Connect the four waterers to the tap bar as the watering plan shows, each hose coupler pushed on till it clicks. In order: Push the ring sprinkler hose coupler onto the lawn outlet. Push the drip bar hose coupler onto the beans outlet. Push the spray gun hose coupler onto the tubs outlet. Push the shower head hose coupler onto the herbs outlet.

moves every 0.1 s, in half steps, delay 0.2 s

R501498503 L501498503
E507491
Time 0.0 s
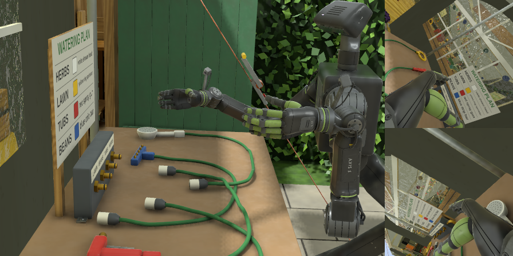C516 R492603706485483403401503515096t515488623i521606624m504606625r487607622l472604602e592645762 L545576562416487552554489584096t515512623i521394624m504394625r487393622l472396602e607655570

E523470
E539449
R500500500 E544442
E533456
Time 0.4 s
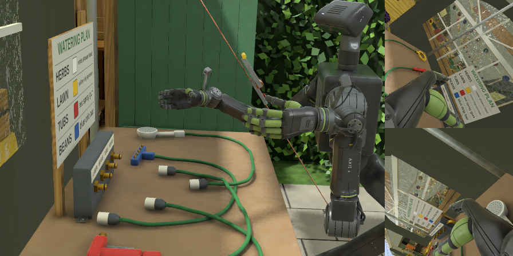C516 R492603706485483403401503515096t515488623i521606624m504606625r487607622l472604602e592644762 L545576562416487552554489584096t515512623i521394624m504394625r487393622l472396602e607655570

hold
hold
hold
hold
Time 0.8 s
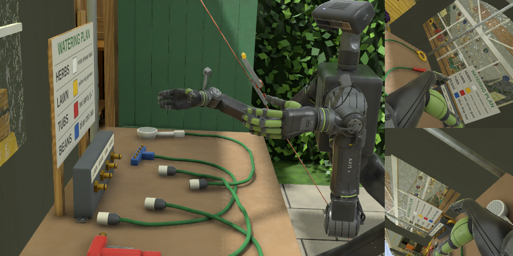C516 R492604706485483403401503515096t515488623i521606624m504606625r487607622l472604602e592644762 L545576562416487552554489584096t515512623i521394624m504394625r487393622l472396602e607655570

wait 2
R501498503
R501492503e500494500 L500492500e500494500
R501480503e500482500 L500480500e500482500
R502466501e500468500 L501466503e500468500
R502456501e499458502 L501454503e499458497
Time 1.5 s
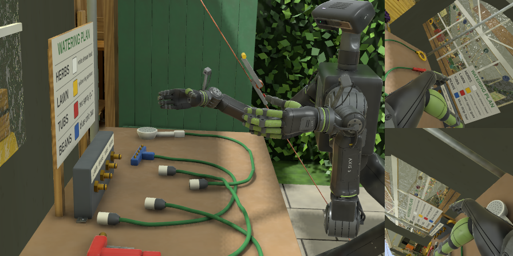C516 R492603706485483403401503515096t515488623i521606624m504606625r487607622l472604602e592644762 L545576562416487552554489584096t515512623i521394624m504394625r487393622l472396602e607654570

R501448503e496454503 L501446503e497450489
R501448503e496454503 L502448501e497452489
R500456500e499458502 L502456501e499458497
R500460500e500460500 L501458503e501462503
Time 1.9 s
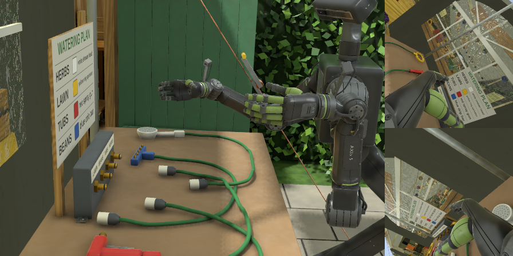C516 R492595706485483403401503515096t515488623i521606624m504606625r487607622l472604602e591635762 L545568562416487552554489584096t515512623i521394624m504394625r487393622l472396602e606645568

R501460503e501460498 L501460503e501462503
R501460503e501462498 L501460503e501462503
R502458501e500460500 L502458501e500460500
R502458501e500460500 L502458501e500460500
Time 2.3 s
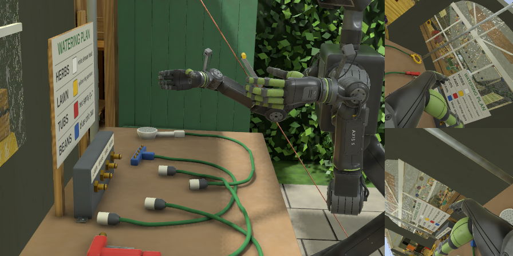C516 R492584706485483403401503515096t515488623i521606624m504606625r487607622l472604602e591626763 L545557562416487552554489584096t515512623i521394624m504394625r487393622l472396602e606636568

R502460501e500462500 L502460501e501462503
R502460501e500460500 L503458502e499460502
R502464501e503462499 L503462504e502464505
R503474504e505468496 L501472503e505474516
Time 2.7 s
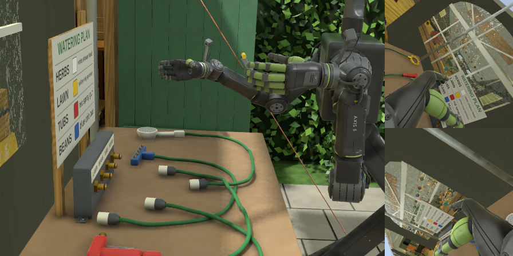C516 R492575706485483403401503515096t515488623i521606624m504606625r487607622l472604602e591617763 L545548562416487552554489584096t515512623i521394624m504394625r487393622l472396602e606627568

R503488504
hold
hold
hold
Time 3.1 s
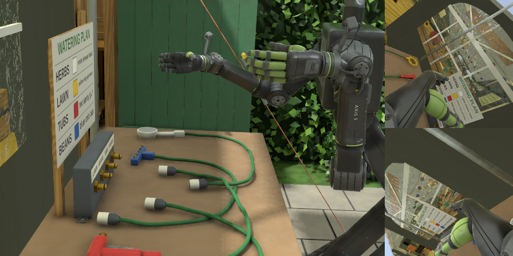C516 R492570706485483403401503515096t515488623i521606624m504606625r487607622l472604602e592611762 L545543562416487552554489584096t515512623i521394624m504394625r487393622l472396602e607621570

hold
L503496502
Lr500501500
Li501500500m501500500r500518501l500505503
Li502500500r501547490l503533506
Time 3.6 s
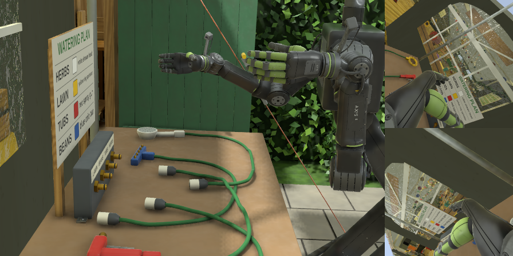C516 R492570706485483403401503515096t515488623i521606624m504606625r487607622l472604602e592611762 L545543562416487552554489584096t515512623i521394624m504394625r487393622l472396602e607621570

Li502500500m502500500r502563461l507560489
Lr502544450l507557460
Lr501518457l502530454
Lr501502480l501506472
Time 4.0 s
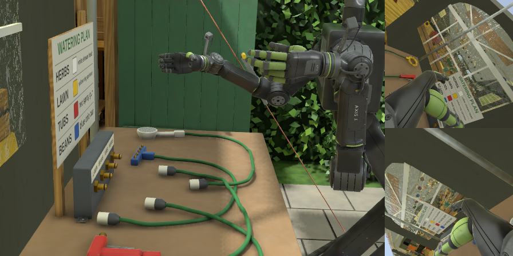C516 R492570706485483403401503515096t515488623i521606624m504606625r487607622l472604602e592611762 L545543562416487552554489584096t515512623i523395624m506394625r489453598l477445602e607621570

hold
L502500501t500496501i501506501m500505500r500500498l501499496
L492512502497498496500t500488501i501515501m500512500
L480530503495498493500i500514501m500512500r500500499
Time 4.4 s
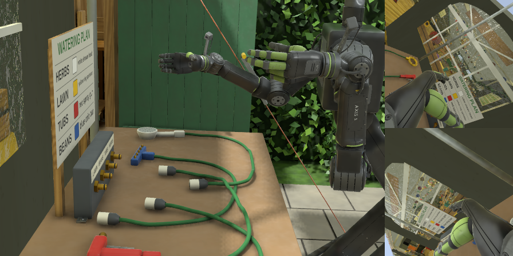C516 R492570706485483403401503515096t515488623i521606624m504606625r487607622l472604602e592611762 L545543562416487552554489584096t515512623i523394624m506394625r490460567l478462563e607621570

R502498501 L469550503492496489500t500487500i500511500m500512500l500500499
L460568503492494486500t500488500i500511500m500512500
L452576503491494483500t500486500i500511500m500512500
L450580504491494483500t500498500i500499500m500503500
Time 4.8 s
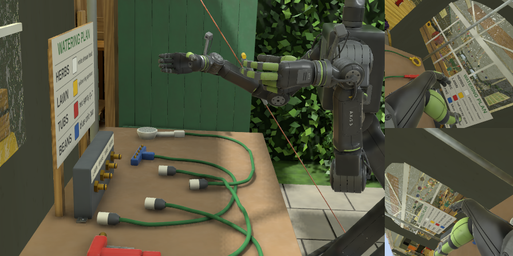C516 R492570706485483403401503515096t515488623i521606624m504606625r487607622l472604602e592611762 L540550562414493551552489585076t515499624i524410626m506407625r490460566l479461560e609624574

L450582504492494486500t500488499i499504499m500505499r500500499l501500499
L450582504492494486500t500498500i500503500m500504500r500499500
L450580504489492483500t500496500r500500501
L452578503488490480500t501490499i500506500m500506500r500500499
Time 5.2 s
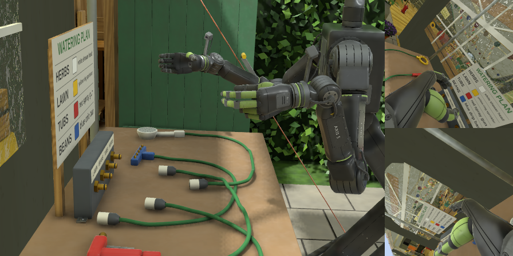C516 R492570706485483403401503515096t515488623i521606624m504606625r487607622l472604602e592611762 L529568562412506548547489588058t515489624i524416626m506416625r490460566l479461560e612629585

L451580502488490477500t502472494i499513498m500513497r500500497l500500498
L450580504486490476500t500502500i500499500m501500500r499500500l500500501
L450578504486490476500m500496501r500500501l500500501
L450578504486490476500i501493501e493500501
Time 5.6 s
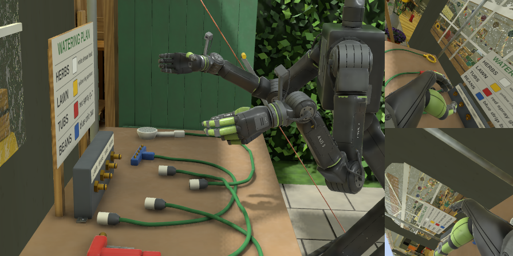C516 R492570706485483403401503515096t515488623i521606624m504606625r487607622l472604602e592611762 L516589563412525540539491592025t516468622i523429625m506428624r490460564l479461558e612632592

L450578504487492479500e493498496
L451580502487492479500e480502512
L448580503488492480500e473500512
L447580505488492480500e475498500
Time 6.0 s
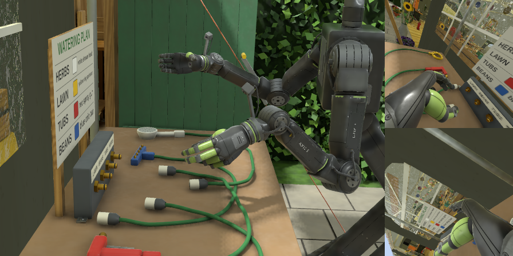C516 R492570706485483403401503515096t515488623i521606624m504606625r487607622l472604602e592611762 L504608563416544530531494595048t515485624i524422626m506422625r490460566l479461560e610632594

L452574503489492483500e472498501
L458568502491492483500e468498512
L470550501492494486500e471498516
L480532503493496492500e480498512
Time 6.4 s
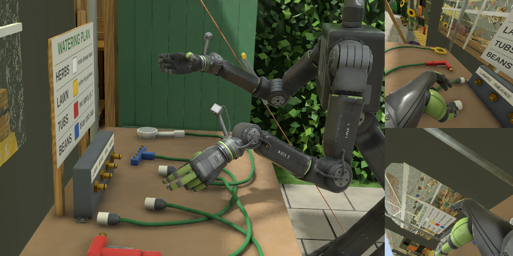C516 R492570706485483403401503515096t515488623i521606624m504606625r487607622l472604602e592611762 L494625564421557523526498597048t515485624i524422626m506422625r490460566l479461560e604632595

L490516501
hold
hold
hold
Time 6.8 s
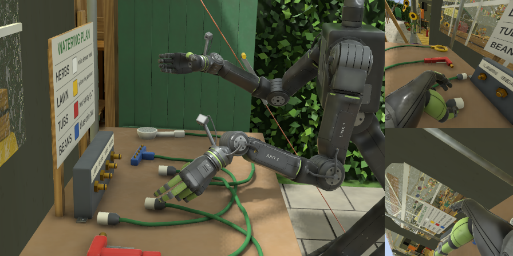C516 R492570706485483403401503515096t515488623i521606624m504606625r487607622l472604602e592611762 L488633564424563517523501597048t515485624i524422626m506422625r490460566l479461560e600631597

hold
hold
L503496502
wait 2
L503496499
hold
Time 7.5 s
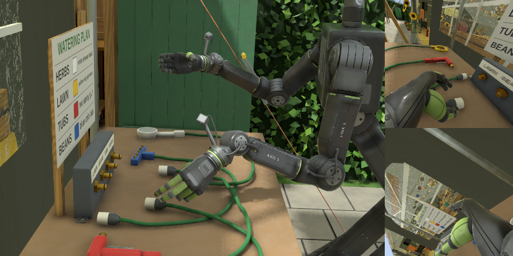C516 R492570706485483403401503515096t515488623i521606624m504606625r487607622l472604602e592611762 L488633564424563517523501597048t515485624i524422626m506422625r490460566l479461560e600631597

L502498501t500495500i500504500m500504500
L493504505500500496500t500494500i500503500m500502500
L483510511500500488500t500496500i500503500m500503500
L479514513498500487500t500495499i499503499m500503499
L482518513500502488500t499500500i500501500m500502500
L489520508t500501500
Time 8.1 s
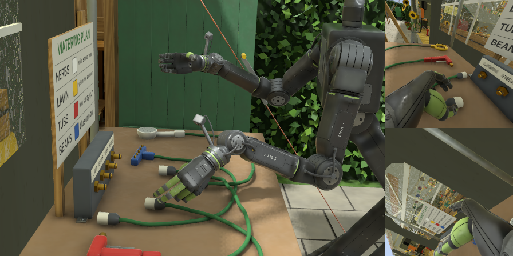C516 R492570706485483403401503515096t515488623i521606624m504606625r487607622l472604602e592611762 L486635565427566517523500597041t515480624i524425626m506424625r490460566l479461560e597631598

L496522503t500498500i500504500m500504500
L499522502t500496500i500505500m500505500
L499516502i500505500m500505500
L499510502i500505500m500505500
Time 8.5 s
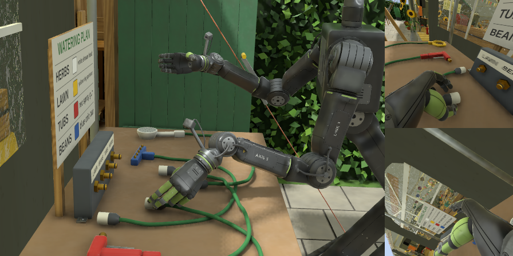C516 R492570706485483403401503515096t515488623i521606624m504606625r487607622l472604602e592611762 L483640567431570518524499597038t515479624i524427625m506427625r490460566l479461560e594630598

Lt500497501i500505500m500505500
L499498502i500505500m500505500
L499498502t500501500i500505500m501500500
L499498502i500505500m500499500
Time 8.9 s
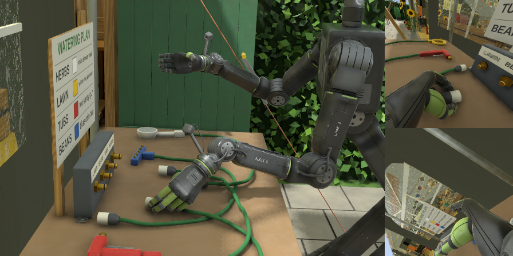C516 R492570706485483403401503515096t515488623i521606624m504606625r487607622l472604602e592611762 L483643567431570518524499597027t515476624i524434625m506433625r490460566l479461560e594631599

L499500502t500495499i500502499m500503499
Lt501486497i499504498m500507498r500500498l500500498
L500498500t501485497i499504498m500507498r500500497
Lt501484496i499506498m500507497l501500497
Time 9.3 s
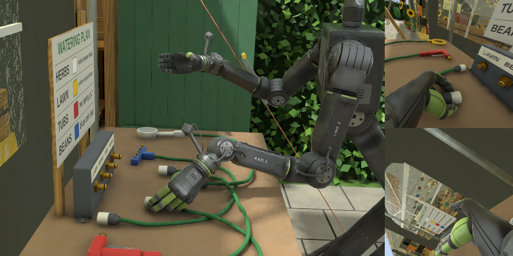C516 R492570706485483403401503515096t515488623i521606624m504606625r487607622l472604602e592611762 L482643567431570518524499597026t515477624i524438626m506434626r490460566l479461560e594630599

Lt501484496r500500497
L502496501r500500497l501499498
L502480501500498500500l501500498
L498462499500494500500r500500497l500500498
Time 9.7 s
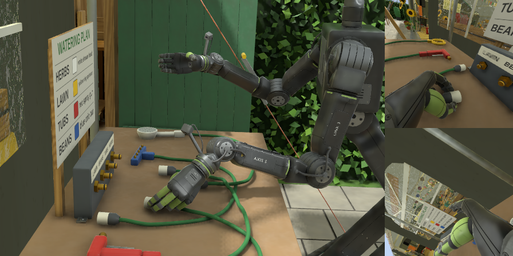C516 R492570706485483403401503515096t515488623i521606624m504606625r487607622l472604602e592611762 L482643567431570518524499597023t516474624i524437625m507435625r490460563l479461557e593630599

L483450490499488502500
L464446482499482502500t501484496i499506498r500499497l500500498
L451456477499478502500e427472508
L443468475501476503500t501483496i499507498m499508497l500499498e425466507
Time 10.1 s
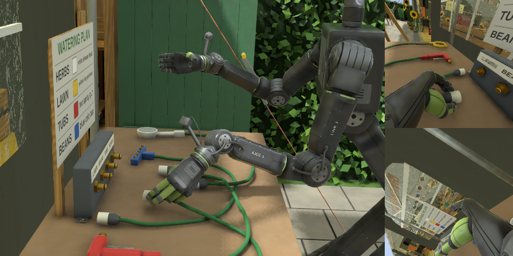C516 R492570706485483403401503515096t515488623i521606624m504606625r487607622l472604602e592611762 L480636566430570515519499598023t515474624i524437625m507435625r490460559l479460554e589629600

L446478477501480503500r499499498
L456486485499488502500t502481495i498508498m499509497
L465492492t502479494i498509497m500511496r500499499l500499499
L471494498r500498499
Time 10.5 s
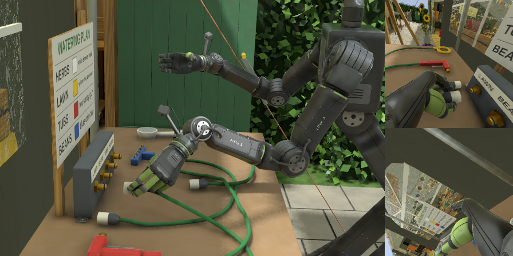C516 R492570706485483403401503515096t515488623i521606624m504606625r487607622l472604602e592611762 L468630561428569504504498600023t515473624i524437625m506435625r490459557l479460552e574622602

L484496500t502480494l500499499
L496496503500500500500t502479494
L502496501
hold
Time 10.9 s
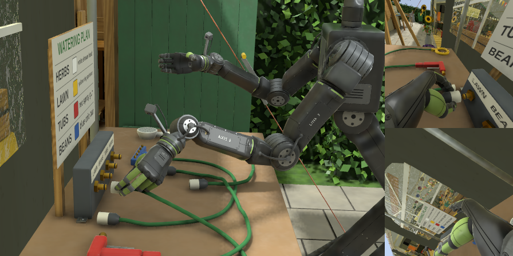C516 R492570706485483403401503515096t515488623i521606624m504606625r487607622l472604602e592611762 L461629560427569502502499600022t515473624i524437625m507434625r490457556l478459551e568618602

L502496501
L495498504501498498500
L489500508501494498500
L489500508
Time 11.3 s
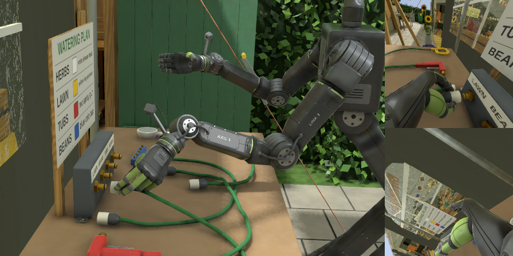C516 R492570706485483403401503515096t515488623i521606624m504606625r487607622l472604602e592611762 L461629560427569502502499600022t515473624i524437625m507434625r490457556l478458551e568618602

L491498504
L490496501500498500500
L491496500
hold
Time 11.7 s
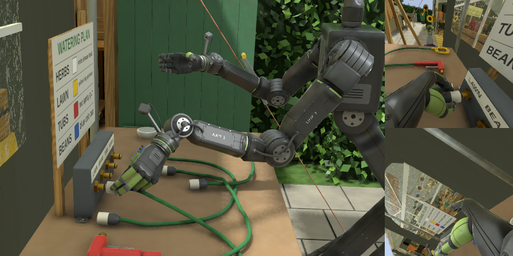C516 R492570706485483403401503515096t515488623i521606624m504606625r487607622l472604602e592611762 L458629561428569500499498600022t515473624i524437625m507434625r490457556l478458551e565616604

L500496500
L502496501
hold
hold
hold
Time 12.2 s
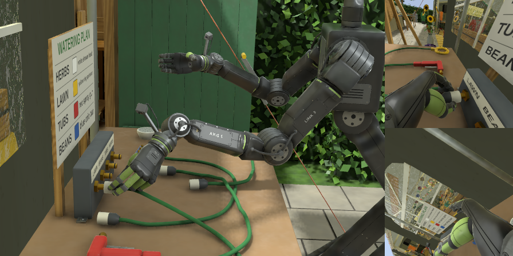C516 R492570706485483403401503515096t515488623i521606624m504606625r487607622l472604602e592611762 L457629561428570500498498600022t515473624i524437625m507434625r490457556l478458551e563615604

L494496503500498500500t503475492i498512497m499513495
L485496503500496500500t504466486i498516494m499517492
L480496503500494500500t504465486i498517494m499518492
L477498503m499519492
L476498505t507465485i497516494
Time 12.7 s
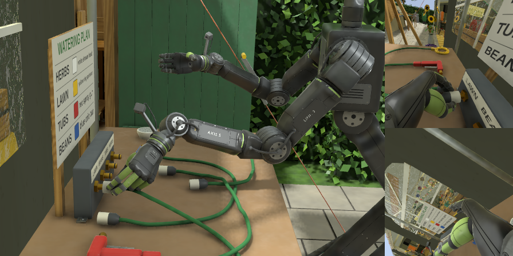C516 R492570706485483403401503515096t515488623i521606624m504606625r487607622l472604602e592611762 L456629561428570499497498600022t514473624i523438625m506434625r490457556l478458551e562614604

L475498504
L470500504499500502500
L469500503
L471502502
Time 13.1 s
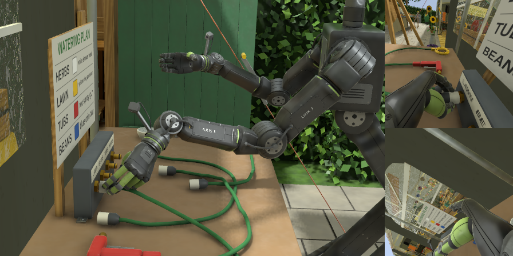C516 R493570706485483403401503515096t515488623i521606624m504606625r487607622l472604602e592611762 L453629561429570497494498600020t509472624i524440624m506434625r490457556l478458551e558610604

L480502503
L495504502
L503504502
L506504501t512465486m499520491
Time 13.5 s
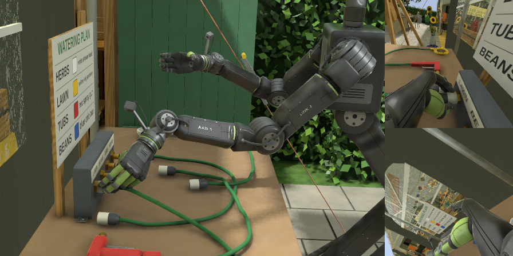C516 R493570706485483403401503515096t515488623i521606624m504606625r487607622l472604602e592611762 L450628561429570496494499600019t505471623i524441624m506435625r490457556l478458551e556608604

L509504500
hold
Lt511465486i496516494
hold
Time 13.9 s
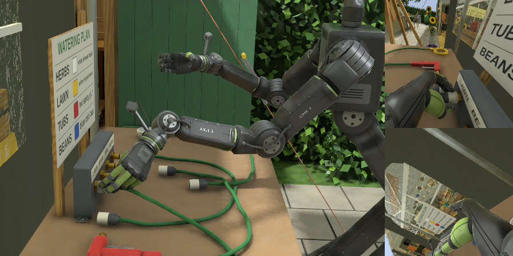C516 R492570706485483403401503515096t515488623i521606624m504606625r487607622l472604602e592611762 L451628562428569497495499600019t507471623i524440624m507434626r490457556l478458551e558610605

L506504501
L506504501
L503502502t510475492i499510497m499514494r500501502l500501501
L499498502t508494499i500497500m499502498r500502506l501502505
Lt508508501i500488501m499493499r500503507l500501505
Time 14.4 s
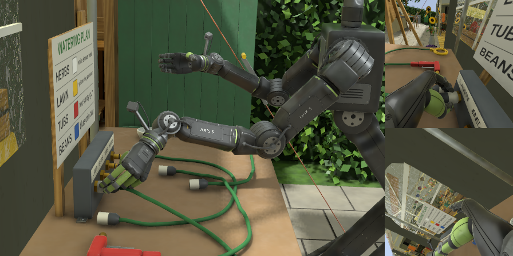C516 R492570706485483403401503515096t515488623i521606624m504606625r487607622l472604602e592611762 L451628562428569497495499600019t507471623i523439625m507434626r490457556l478458551e558611605

L502498501t508510501i500486500m499492499r500502507l501502507
Lt506512501i500487500m500493499l501501506
L503496499t501506501i500495500m500496500
L503494499t500501500i500499500m500499500r500500502l500500503
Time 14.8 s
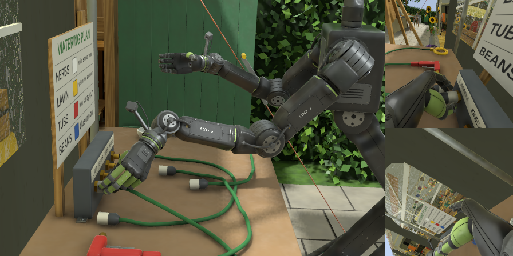C516 R492570706485483403401503515096t515488623i521606624m504606625r487607622l472604602e592611762 L451628562428570497495499600036t515478624i524427625m506427625r490460564l479461557e558610605

L506490501t499503500i500498500m500497500
L521482500l500500499
L535476494
L541482472502508505500
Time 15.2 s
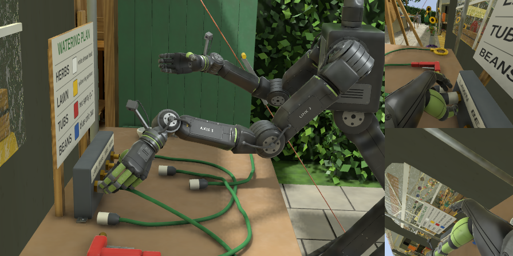C516 R492570706485483403401503515096t515488623i521606624m504606625r487607622l472604602e592611762 L452627562428570497495499600045t516483625i524423625m506423625r490460566l479461561e558610605

L541496452501516510500
L530522437500518512500
L516542434500520512500e542516441
L509542448500516509500e531506449
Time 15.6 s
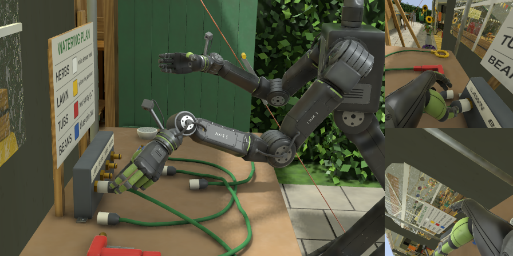C516 R492570706485483403401503515096t515488623i521606624m504606625r487607622l472604602e592611762 L459625556426567501500498600048t515485625i524422625m506422625r490460566l479461560e565616601

L507540458500508504500t494487500
L500530475t492480500
L499522486497500496500t490475499
L499520490496498495500t489470499
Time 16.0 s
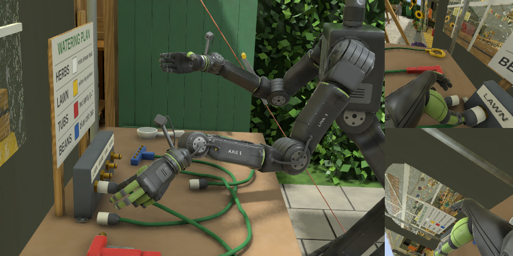C516 R493570707485483403401503515096t515488623i521606624m504606625r487607622l472604602e592611762 L461630547421560512513497599066t523503624i524422625m506422625r490460566l479461560e572618591

Lt488467498
Lt488463496
Lt487461495
L501520487t486459494
Lt486458492
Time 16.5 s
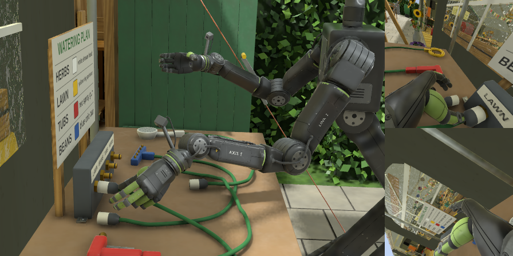C516 R493570707485483403401503515096t515488623i521606624m504606625r487607622l472604602e592611762 L461630546421559514515497599066t523502624i524422625m506422625r490460566l479461560e572618590

Lt486457491
L496500500t502503502i500504500m500504500
L494502506497500496500t506518507
L484508507497500489500t506520507
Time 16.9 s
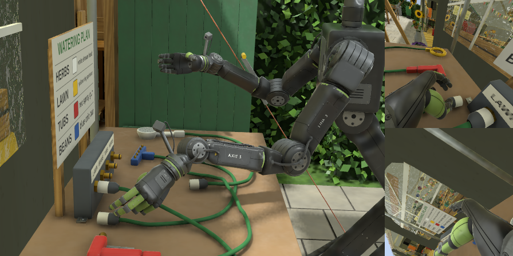C516 R492570705485484403401503515096t515488623i521606624m504606625r487607622l472604602e591611762 L461634544422561512513498599023t509460617i524422625m506422625r490460566l479461560e572618590

L479514504498498487500t503512503
L480522503498498487500t501505501
L486524501
L493522501t501494500i500504500m500505500
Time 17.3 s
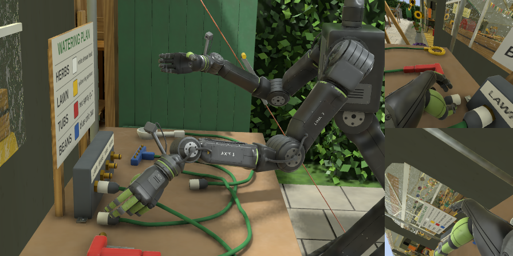C516 R492570706485483403401503515096t515488623i521606624m504606625r487607622l472604602e592611762 L458636545425565511513498599037t514477624i524426625m506426625r490460566l479461560e568615591

L499520502i500505500
L501516503t500494500m500505500
L501510503t500495500i500505500m500505500
Lt500495500i500505500m500505500
